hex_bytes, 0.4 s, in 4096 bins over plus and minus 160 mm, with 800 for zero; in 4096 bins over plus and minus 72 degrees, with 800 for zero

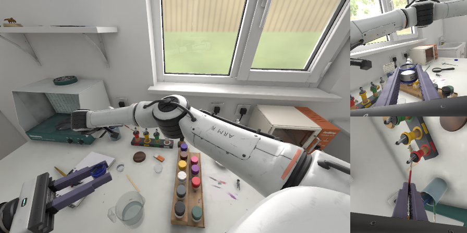R -276 402 532, 5 63 78, -66 60 -45, 5. L -197 330 213, 82 0 57, 57 0 -82, 36. Base. Head -35 34. Camera 582, 0 56 83, 100 0 0

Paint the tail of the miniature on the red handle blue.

80880988D800800800FFF800800800800800800FFA800800800800800
